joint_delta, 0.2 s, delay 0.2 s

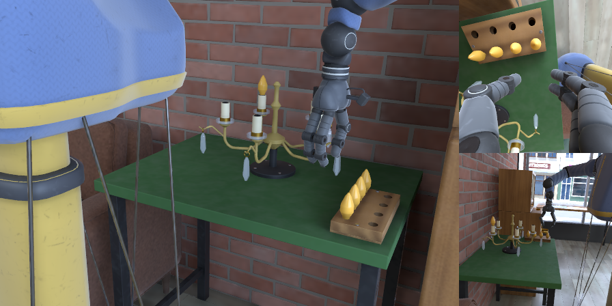R joints 95 68 -119 136 -71 -16 -15, 459 -369 181, 0 1 -100, -99 17 0, 56, tips 0 -40 177, 15 38 178, -15 38 178. Torso joints 833. Base. Camera -544 -728 520, 80 51 -32, 54 -84 2

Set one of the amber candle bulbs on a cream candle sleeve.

R475567480454534477672501t500500500i500500500m500500500 B500500500
